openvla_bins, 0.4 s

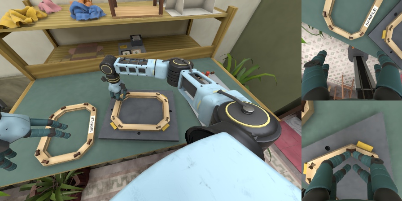R -185 -21 649, -1 62 78, 41 -72 57, 3, tips 18 -10 131, 19 10 131, -19 10 131, -19 -10 131. L -321 127 309, 0 62 79, 78 -49 39, 112, tips 19 66 131, 19 -66 131, -19 -66 131, -19 66 131. Base. Head -39 52. Camera 1428, 0 -62 -79

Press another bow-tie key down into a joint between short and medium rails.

128 134 134 128 129 128 8 128 128 128 128 128 128 128 128 128 128 128 128 128 128 128 128 128 128 255 128 128 128 128 128 128 128 128 128 128 128 128 128 128 128 128 128
